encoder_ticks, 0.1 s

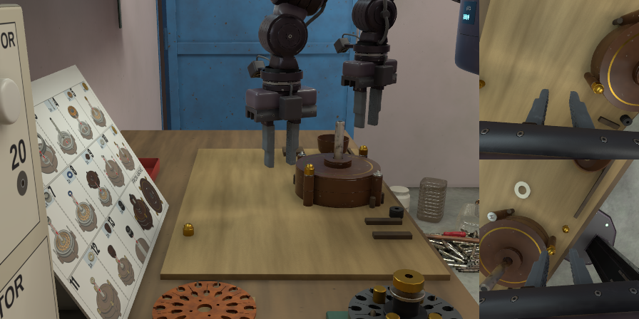R joints 114 28 -113 136 -67 7 69, 299 -84 976, 0 0 -100, -81 -59 0, 30. L joints 114 19 -128 98 -57 19 -81, 486 92 949, 0 0 -100, -93 -38 0, 30. Torso joints 761. Base. Camera 552 954 1214, 0 -96 -29, -100 0 0
3349,2366,763,3596,1284,2126,2837,30,3348,2260,591,3164,1394,2260,1129,30,761,0,0,2048

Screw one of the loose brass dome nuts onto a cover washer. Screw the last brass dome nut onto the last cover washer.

3387,2404,754,3629,1288,2148,2609,30,3303,2278,606,3047,1352,2275,1082,30,761,0,0,2048
